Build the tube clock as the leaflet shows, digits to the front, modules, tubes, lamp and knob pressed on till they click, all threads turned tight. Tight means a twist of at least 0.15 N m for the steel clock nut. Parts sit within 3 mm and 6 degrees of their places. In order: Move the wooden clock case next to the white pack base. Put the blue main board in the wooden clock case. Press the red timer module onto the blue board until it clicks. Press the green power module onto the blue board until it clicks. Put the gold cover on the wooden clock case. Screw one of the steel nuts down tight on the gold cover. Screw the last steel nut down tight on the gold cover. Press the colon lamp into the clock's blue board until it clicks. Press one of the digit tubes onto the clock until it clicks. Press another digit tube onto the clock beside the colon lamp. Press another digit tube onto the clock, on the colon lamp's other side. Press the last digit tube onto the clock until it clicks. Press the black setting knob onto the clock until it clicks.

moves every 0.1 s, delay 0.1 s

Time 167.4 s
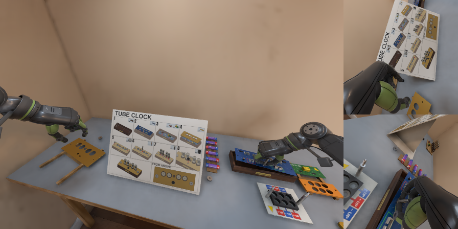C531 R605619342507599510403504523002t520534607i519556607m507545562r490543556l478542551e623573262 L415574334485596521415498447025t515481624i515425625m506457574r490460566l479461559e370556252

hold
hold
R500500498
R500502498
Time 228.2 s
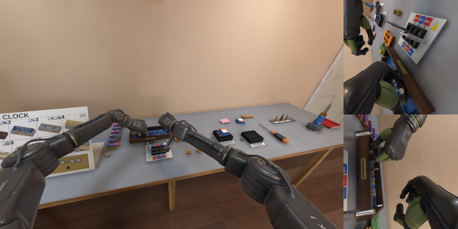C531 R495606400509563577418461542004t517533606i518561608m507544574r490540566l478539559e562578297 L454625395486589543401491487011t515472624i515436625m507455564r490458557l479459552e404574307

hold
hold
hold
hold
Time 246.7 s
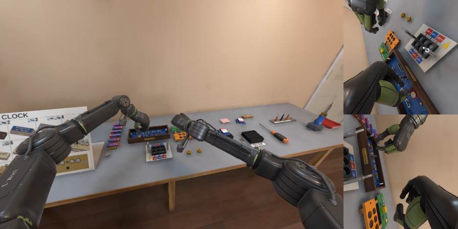C532 R515603389511574566425463555004t517533606i518561608m507544574r490540566l478539559e584576292 L457612391477595522404482480007t521469625i515438625m507456574r490460566l478461560e411566312

R547492473489506504500 L503462461499497496500e473487482
R548492474489506504500 L503464459499497495500e474486482
R549491474489507504500 L503463458499497496500t499501500
R549491474489507504500 L503463457499496496500
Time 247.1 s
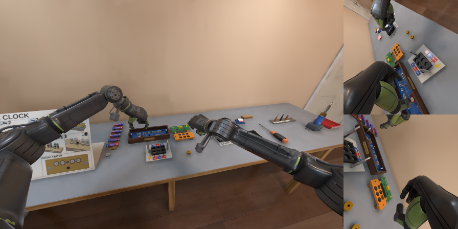C531 R535599377512584553433467567004t517533606i518561608m507544574r490540566l478539559e602571284 L459595375482596522404488476030t516484625i515423625m507456574r490460566l478461560e399559304

R548489474490506504500e530485474 L503462458499496496500
R548491474489506504500e528484473 L503463458499497496500
R548492474489507505500 L503463458499497496500
R548492474489507504500 L503465459499497496500
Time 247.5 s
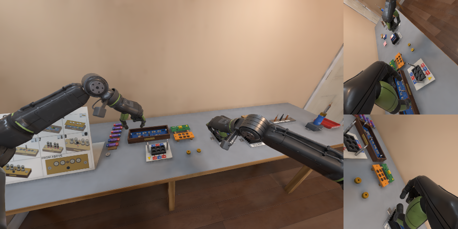C531 R556596366511592539442474577004t517533606i518561608m507544574r490540566l478539559e616565273 L460579357487597521405493471030t515485625i515423625m506456574r490460566l478461560e390555297

R548490475490506504500 L503465462499497496500
R548491475490506504500 L502472469499498497500
R548492474489506504500 L502480477499498498500
R548492475489506504500 L501490488
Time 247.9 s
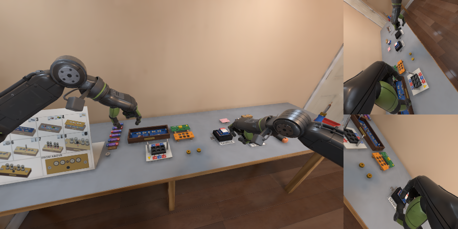C531 R577593354508597523451484586004t517533606i518561608m507544574r490540566l478539559e626562260 L461564341491598520406498467030t515485625i515423625m506456574r490460566l478461560e386551292

R547491475490507504500e512491474 L500496496500500499500
R544492476491506504500
R540492478491505504500
R531495483493504503500
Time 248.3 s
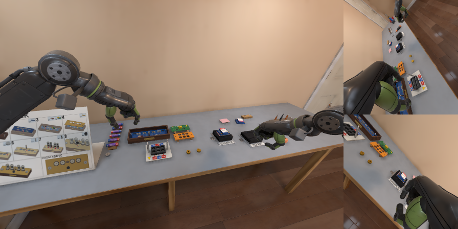C531 R597590343503600508460494592004t517533606i518561608m507544574r490540566l478539559e631559248 L462562338493598519406500466030t515485625i515423625m506456574r490460566l478461560e385551291

R521495489495503501500
R510497494
R502498498
hold
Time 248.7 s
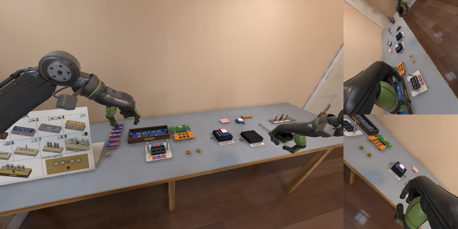C531 R607588337500600500464500593004t517533606i518561608m507544574r490540566l478539559e632558244 L462562338493598519406500466030t515485625i515423625m507456574r490460566l478461560e385551291

hold
L500499499
hold
R498500499
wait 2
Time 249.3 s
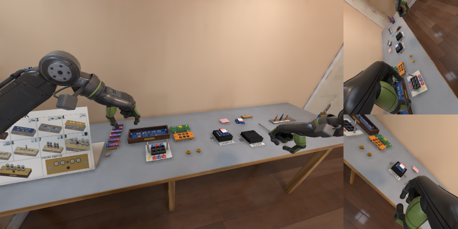C531 R607589337500600500464500593004t517533606i518561608m507544574r490540566l478539559e632558244 L462562338493598519406500466030t515485625i515423625m506456574r490460566l478461560e386551291

R500499500
hold
hold
B500504500
B499510500
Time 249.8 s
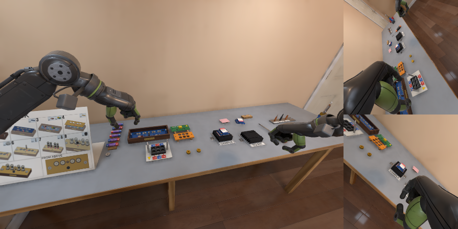C531 R607589338500600500464500593004t517533606i518561608m507544574r490540566l478539559e632558244 L462562338493598519406500466030t515485625i515423625m507456574r490460566l478461560e386551291

R498498499 B497517500
B496524500
B496532500
B496538501
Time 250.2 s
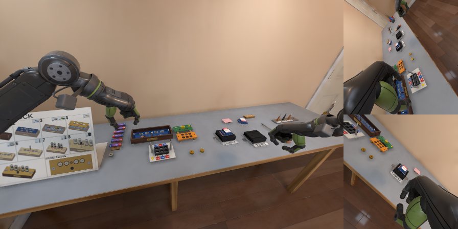C531 R606589337500600500464500593004t517533606i518561608m507544574r490540566l478539559e631558245 L461562338492598519406499466030t515485625i515422625m506456574r490460566l478461560e384551290

B495543501
B494548500
B493553500
L499499498500500500500 B492557501
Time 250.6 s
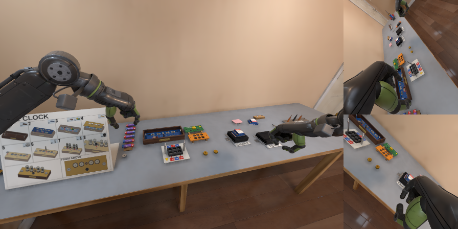C531 R607589338500600500464500593004t517533606i518561608m507544574r490540566l478539559e632558244 L461562338492598519406499466030t515485625i515422625m506456574r490460566l478461560e385551291

B492560501
B492564500
B492566500
B491567501
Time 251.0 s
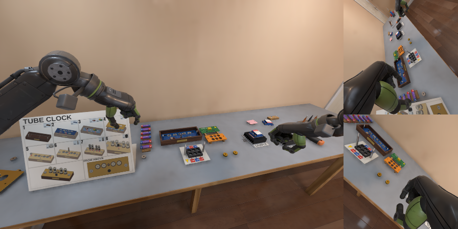C531 R607589338500600500464500593004t517533606i518561608m507544574r490540566l478539559e632558245 L462562338492598519406499466030t515485625i515422625m506456574r490460566l478461560e385551291

B491568501
B491568501
B491567500
B491565501
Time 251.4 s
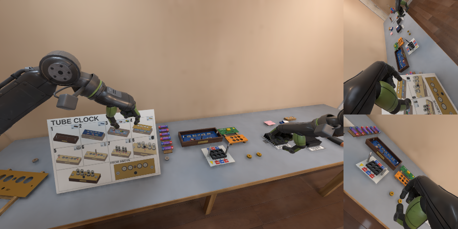C531 R607589337500600500464500593004t517533606i518561608m507544574r490540566l478539559e632558244 L462562338492598519406499466030t515485625i515423625m507456574r490460566l478461560e386551291

B492563501
B493559501
B493556500
B493552500
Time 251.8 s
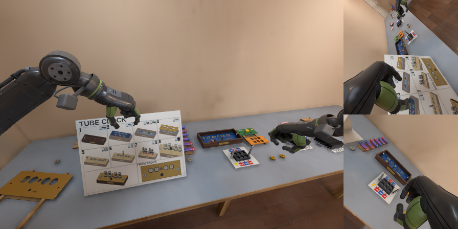C531 R607589338500600500464500593004t517533606i518561608m507544574r490540566l478539559e633558245 L462563338493598519406500466030t515485625i515423625m506456574r490460566l478461560e386551291

B494546500
B495541500
B496535500
B496528500
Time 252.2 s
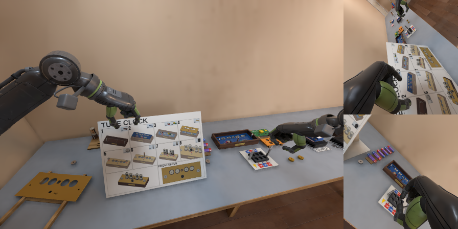C531 R607588337501600500464500593004t517533606i518561608m507544574r490540566l478539559e633558244 L462563338493598519406500466030t515485625i515423625m506456574r490460566l478461560e386551291

B497521501
B498515501
B499508500
hold
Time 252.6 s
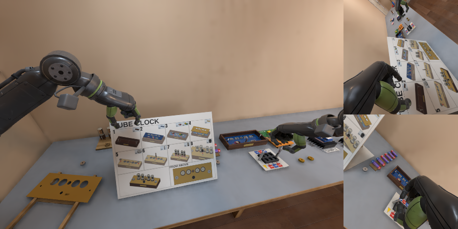C531 R607589337500600500464500593004t517533606i518561608m507544574r490540566l478539559e633558244 L462563338493598519406500466030t515485625i515423625m506456574r490460566l478461560e387551291

hold
hold
L499499499
hold
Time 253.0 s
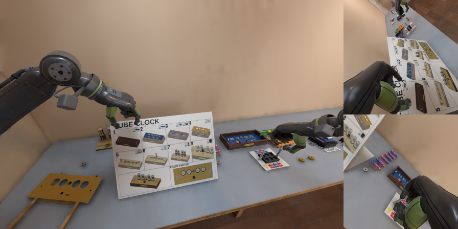C531 R607589338500600500464500593004t517533606i518561608m507544574r490540566l478539559e632558244 L462562338492598519406499466030t515485625i515422625m506456574r490460566l478461560e385551291

hold
hold
hold
L496488505
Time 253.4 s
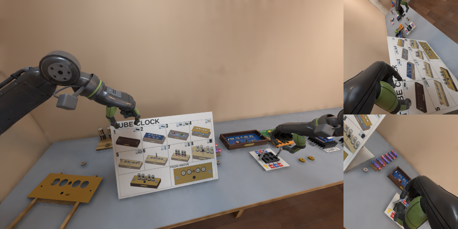C531 R607589337500600500464500593004t517533606i518561608m507544574r490540566l478539559e632558244 L462562338492598519406499466030t515485625i515422625m506456574r490460566l478461560e386551291

L490479513
L482485524
L476496534
L472505539501500500500
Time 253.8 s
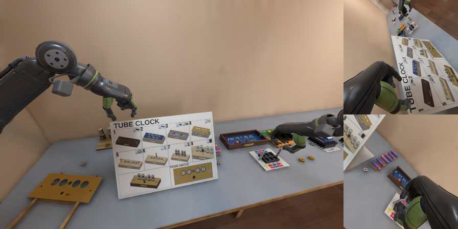C531 R607589338500600500464500593004t517533606i518561608m507544574r490540566l478539559e632558245 L457557345492598519406499466030t515485625i515422625m507456574r490460566l478461560e387550293

L473512538
L476522534
L480531529
L483538524
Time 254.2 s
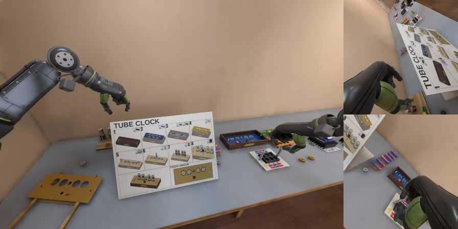C531 R607589337500600500464500593004t517533606i518561608m507544574r490540566l478539559e632558244 L446563361493598519406500466030t515485625i515422625m506456574r490460566l478461560e389552295

L486541520e496512495
L486542518502500500500e497510498
L486542518e499512499
L487542518e502514502
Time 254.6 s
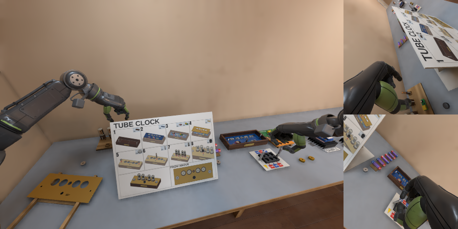C531 R607589337500600500464500593004t517533606i518561608m507544574r490540566l478539559e632558244 L439581371492598520406500466030t515485625i515422625m506456574r490460566l478461560e387558294

L488542518e504513504
L488543518501500501500e505511505
L488541517
L492535510
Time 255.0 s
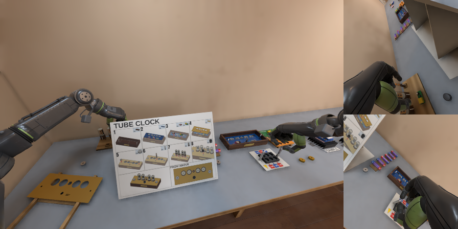C531 R607589337500600500464500593004t517533606i518561608m507544574r490540566l478539559e632558244 L433601380492597521406499466030t515485625i515422625m506456574r490460566l478461560e389563295

L497527503
L499515500
hold
hold
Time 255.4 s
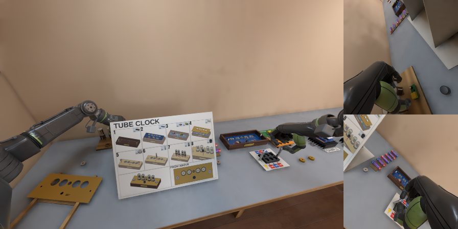C531 R607589337500600500464500593004t517533606i518561608m507544574r490540566l478539559e632558244 L431613383492597521406499466030t515485625i515422625m507456574r490460566l478461560e390567296

L501498499
L500500500
L500510501
L499520503
L499521503
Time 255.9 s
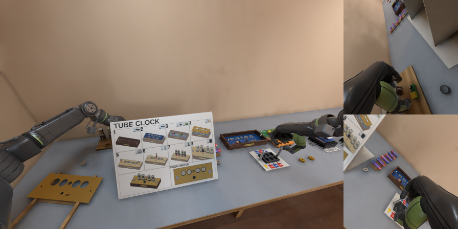C531 R607589337500600500464500593004t517533606i518561608m507544574r490540566l478539559e632558244 L431615383491597521406499466030t515485625i515422625m507456574r490460566l478461560e391568296

L498516503
L499512502
L499510501
L499505500
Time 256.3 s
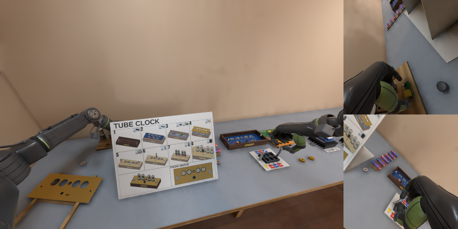C531 R607589337500600500464500593004t517533606i518561608m507544574r490540566l478539559e632558244 L430623385491597521406499466030t515485625i515422625m506456574r490460566l478461560e392571297

L500501500
hold
Lt500494500i500505500
hold
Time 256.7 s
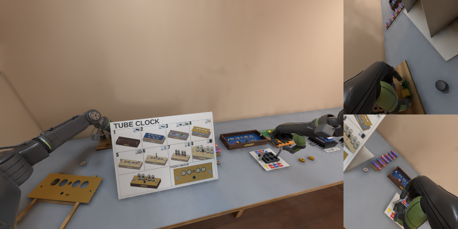C531 R607589337500600500464500593004t517533606i518561608m507544574r490540566l478539559e632558244 L430625385491597521406499466030t515485625i515423625m506456574r490460566l478461560e393572298

hold
Lt500495499i500505500
Lt500495499
Lt500495500i500505500
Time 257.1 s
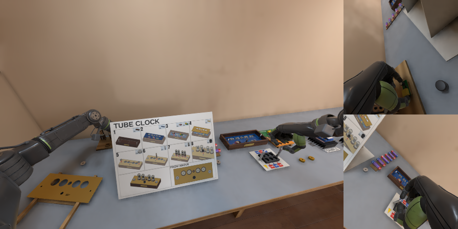C531 R607589337500600500464500593004t517533606i518561608m507544574r490540566l478539559e632558244 L430625385491597521406499466021t515478624i515428625m507457574r490460566l478461560e393572298

Lt500495499i501505499r500500499
Lt501489498i502512498m500500497r500500497l501500497
Lt501483496i502517496
Lm500500497r500500497
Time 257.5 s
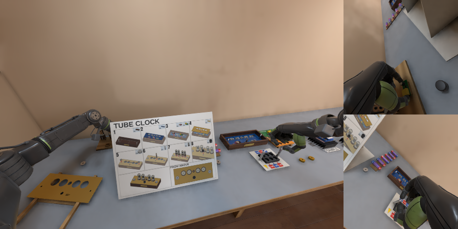C531 R607589337500600500464500593004t517533606i518561608m507544574r490540566l478539559e632558244 L430625385491597521406499466019t515477624i516429625m507456573r490460564l479461558e393572298

Lt501482495i502518495m500500497r500500497l501500498
Lm500500497l501500498
Lt501482496m500500497r500500497l501500498
Lm500500497r500500497l500500498
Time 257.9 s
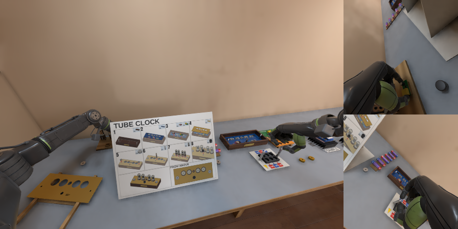C531 R607589337500600500464500593004t517533606i518561608m507544574r490540566l478539559e632558244 L430625385491597521406499466019t515476624i515430625m507456568r490460561l479461555e393572298

hold
L500495499m500500497r500499497l500500498
L500489499
L500488499
L500493499m500499498r500499499l500499499
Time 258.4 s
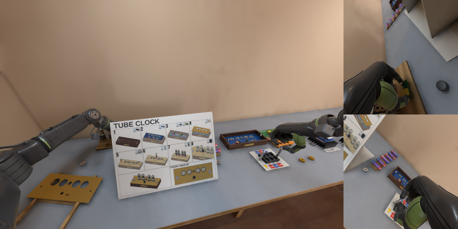C531 R607589337500600500464500593004t517533606i518561608m507544574r490540566l478539559e632558244 L430623385491597521406499466019t515477624i515430625m507456565r490459558l479461553e393572298

hold
L500499499
Lm500499499r499499499l500499499
L501490497
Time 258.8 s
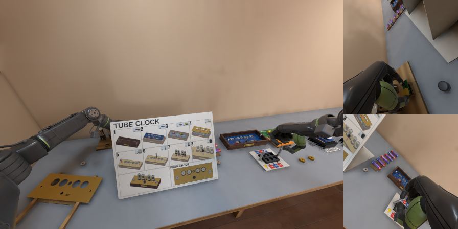C531 R607589337500600500464500593004t517533606i518561608m507544574r490540566l478539559e632558244 L430622385491597521406499466019t515477624i515430625m507455563r490459557l478460552e392571298

L502474494
L502460493
L502452493e496482498
L507450497e501480503
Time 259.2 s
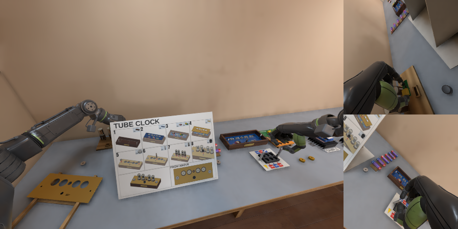C531 R607589337500600500464500593004t517533606i518561608m507544574r490540566l478539559e632558244 L431609383491597522406499466020t515477624i515430625m507455563r490458556l478459551e391568297

L518454501500501499500
L531465504
L541476506
L548484506
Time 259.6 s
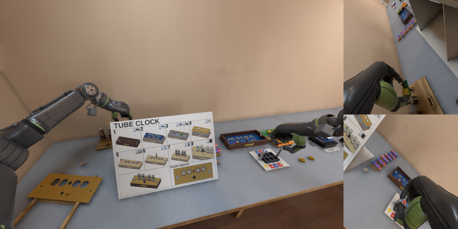C531 R607589337500600500464500593004t517533606i518561608m507544574r490540566l478539559e632558244 L441592385492597522406500467020t515477624i515430625m507455563r490458556l478459551e394561300

L550487506500501500500
L550486507
L550486507
Re501500501 L549487506e532489519
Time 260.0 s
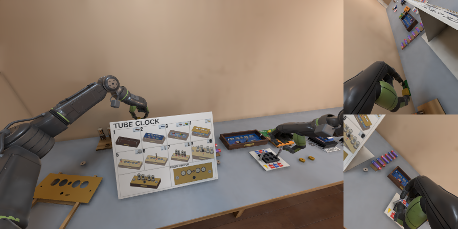C531 R607589337500600500464500593004t517533606i518561608m507544574r490540566l478539559e632558244 L463586388493597521405500468020t515477624i515430625m507455563r490458556l478459551e405559309

L547488506500501500500
L541488505
L532491504t502482496r500499500l500499500
L520494502
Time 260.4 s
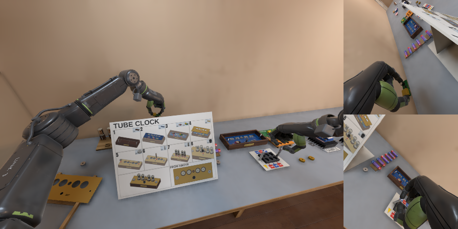C531 R607589337500600500464500593004t517533606i518561608m507544574r490540566l478539559e632558244 L482581391493597521405500469020t515477624i515430625m507455563r490458556l478459551e419555317

L508497500
L500498499501500499500
hold
hold
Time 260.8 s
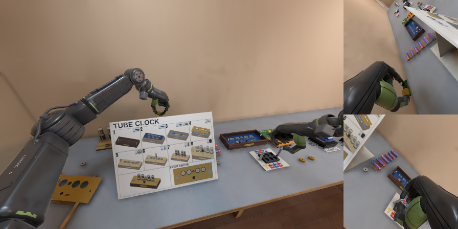C531 R607589337500600500464500593004t517533606i518561608m507544574r490540566l478539559e632558244 L486580392493597522405500469020t515477624i515430625m507455563r490457556l478458551e423554318

B500498500
B501493500
B503486500
B505478500
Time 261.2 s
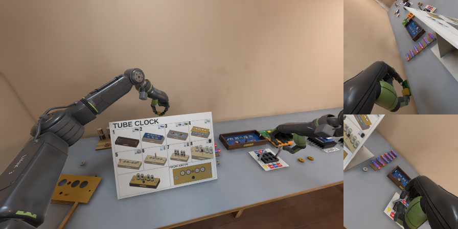C531 R607588337501600500464501593004t517533606i518561608m507544574r490540566l478539559e632558244 L486581392494597522405501469020t515477625i515430625m507455563r490457556l478458551e423554318

B507471500
B508464500
B509458500
B510453500
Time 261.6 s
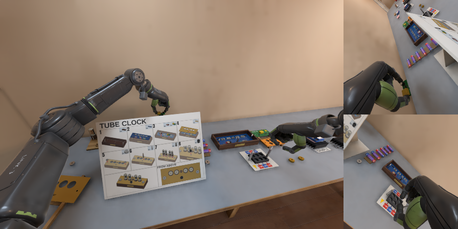C531 R607589337500600500464501593004t517533606i518561608m507544574r490540566l478539559e630558244 L486581392493597522405501469020t515477625i515430625m507455563r490457556l478458551e421554318

B511449500
B512444500
B513441500
B513438500
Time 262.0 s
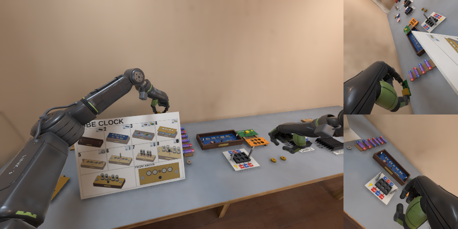C531 R607589337500600500464500593004t517533606i518561608m507544574r490540566l478539559e629558244 L486581392494597522405501469020t515477625i515430625m507455563r490457556l478458551e420554318

B513437500
B514436501
B514436501
B514437500
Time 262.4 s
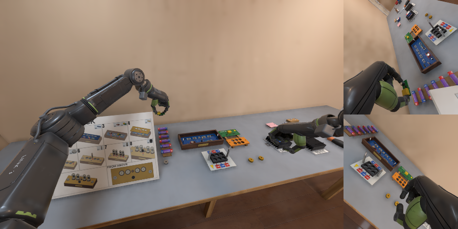C531 R607589337500600500464500593004t517533606i518561608m507544574r490540566l478539559e628558244 L486580392493597522405501469020t515477625i515430625m507455563r490457556l478458551e419554319

B513439500
B513441500
L498499499 B512444500
B511449500
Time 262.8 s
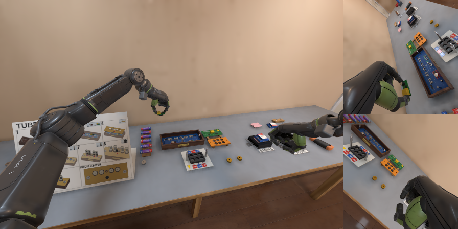C531 R607589337500600500464500593004t517533606i518561608m507544574r490540566l478539559e629558244 L486580392493597522405500469020t515477625i515430625m507455563r490457556l478458551e419554318

B510454500
B508460500
B507466500
B506472500
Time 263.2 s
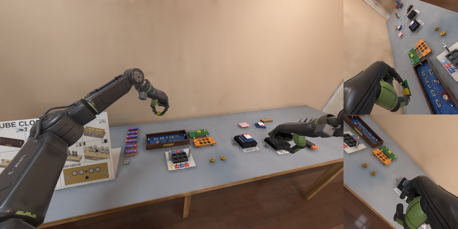C531 R606589337500600500464500593004t517533606i518561608m507544574r490540566l478539559e629558244 L485581392493597522405500469020t515477625i515430625m507455563r490457556l478458551e420554318

B505479500
B503487500
B501494500
hold
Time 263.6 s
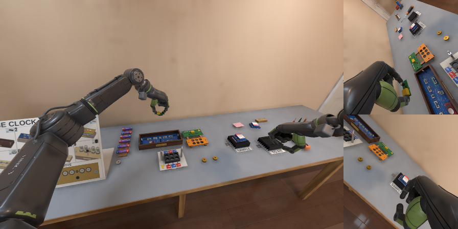C531 R606589337500600500464500593004t517533606i518561608m507544574r490540566l478539559e631558244 L485581392493597522405500469020t515477625i515430625m507455563r490457556l478458551e421554318

hold
hold
hold
L507513498
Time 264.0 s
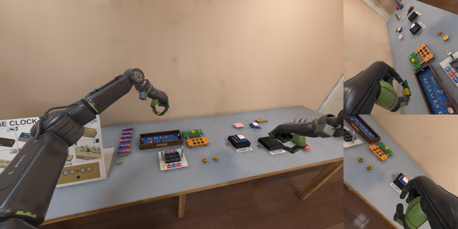C531 R607589337500600500464500593004t517533606i518561608m507544574r490540566l478539559e632558244 L486581392493597522405501469020t515477625i515430625m507455563r490457556l478458551e423554318

R499499499 L512528496
L515539495
L517543494
L519545494
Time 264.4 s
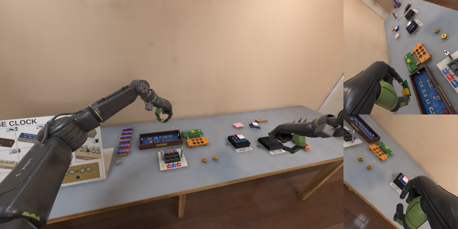C531 R607589337500600500464500593004t517533606i518561608m507544574r490540566l478539559e632558244 L491594390493597522405500469020t515477625i515430625m507455563r490457556l478458551e423559319

L518543495501500501500e509516502
L514536495
L510525496
R499498499 L505512497
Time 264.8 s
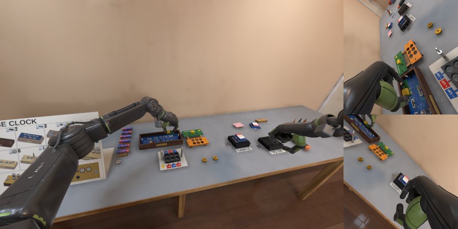C531 R607589337500600500464500593004t517533606i518561608m507544574r490540566l478539559e632558244 L499611389492597522405499469020t515477625i515430625m507455563r490457556l478458551e426567319

L500503499
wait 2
L499499499
hold
L498499499
hold
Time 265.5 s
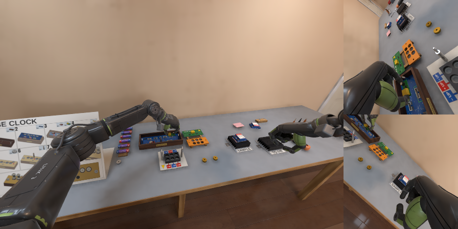C531 R607589337500600500464500593004t517533606i518561608m507544574r490540566l478539559e632558244 L500614388492597523405500469020t515477625i515430625m507455563r490457556l478458551e427569319

L498499499
hold
hold
hold
L495506497500502500500
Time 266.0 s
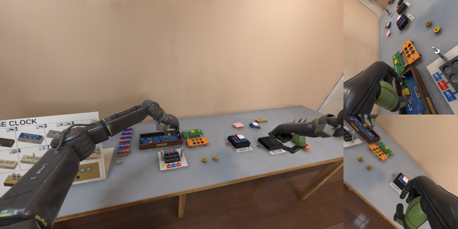C531 R607589337500600500464500593004t517533606i518561608m507544574r490540566l478539559e632558244 L499614388492597523405500469020t515477625i515430625m507455563r490457556l478458551e427569319

L492514496501503501500
L493515497
L498512498
L499506499
